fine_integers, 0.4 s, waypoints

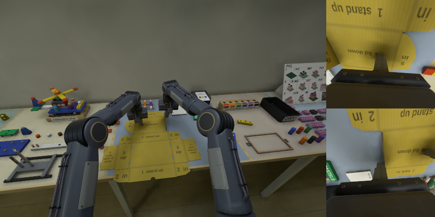R 692 -107 58, 18 4 -98, -1 100 4, 0. L 682 59 16, 18 -9 -98, 1 100 -9, 0. Base. Camera 57 -10 613, 78 -9 -62, -11 -99 0
69192,-10665,5794,-85,29596,606,0,68218,5922,1613,83,29581,-1382,0,0,0,0

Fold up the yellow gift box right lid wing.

69487,-7395,3576,-176,29653,1023,0,68150,5863,343,102,29653,-1382,0,4,-6,-5
